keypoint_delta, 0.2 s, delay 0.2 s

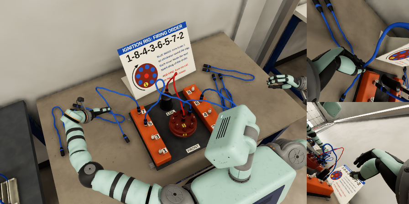R 504 816 642, -86 48 15, -48 -87 3, 22, tips 12 22 104, 20 57 105, 5 57 105. L -252 954 607, 92 19 34, 33 -84 -43, 2, tips 15 -28 105, 23 -42 105, 7 -43 106. Base. Camera 1052, -2 83 56, 100 3 0

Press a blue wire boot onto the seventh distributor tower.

R500500500502504500498496500t500500500i500500500m500501500 L500500500504491495496510505t498501499i498487501m498490500 B500500500
